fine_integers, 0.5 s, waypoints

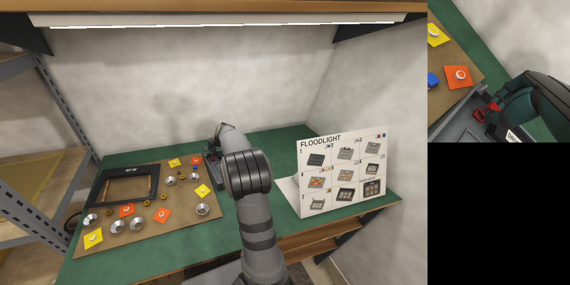R 597 -51 79, 0 -1 -100, 100 7 0, 9, tips 13 26 104, 17 49 105, 4 48 106. Base. Camera 22 132 619, 75 -24 -62, -31 -95 0
59728,-5085,7889,21411,22891,-133,929,1334,2645,10422,1709,4883,10491,372,4786,10606,0,0,0

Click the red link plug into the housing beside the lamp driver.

59705,-5055,5575,20610,23231,-654,0,1377,3795,10092,1696,4292,10289,395,4250,10386,9,-1,2
